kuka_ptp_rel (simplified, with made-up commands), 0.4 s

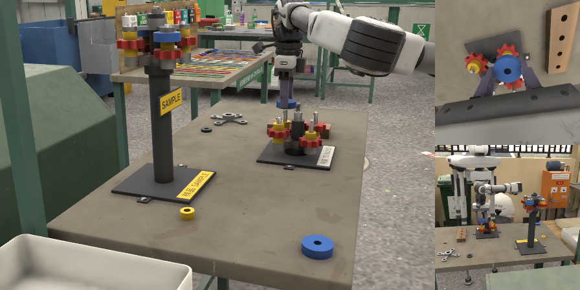R joints -38 100 79 115 76 95 118, 640 -155 983, 0 0 -100, -30 -96 0, 48. Torso joints 614. Base. Camera 794 1013 1265, 2 -94 -33, -100 -2 0

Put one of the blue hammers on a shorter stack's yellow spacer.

PTP_REL {A1 -0.03, A2 -0.50, A3 0.71, A4 0.04, A5 0.76, A6 -0.40, A7 0.18}
GRIP(37.7)
